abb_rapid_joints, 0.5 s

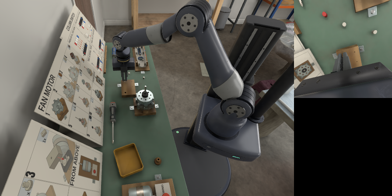R joints 98 49 66 0 65 53, -13 -543 44, 0 0 -100, -48 87 0, 5. Torso joints 442. Base. Camera 592 -210 652, -63 -20 -75, -36 93 5
MoveAbsJ [97.7,49.1,66.2,0.2,64.5,53.3], vmax, fine, tool0;
g_MoveTo 4.9;
Set_torso [442.5];
Set_base [0.0,0.0,0.0];

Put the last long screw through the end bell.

MoveAbsJ [97.3,42.3,65.3,0.2,72.2,57.0], vmax, fine, tool0;
g_MoveTo 0.4;
Set_base [0.2,0.1,0.0];
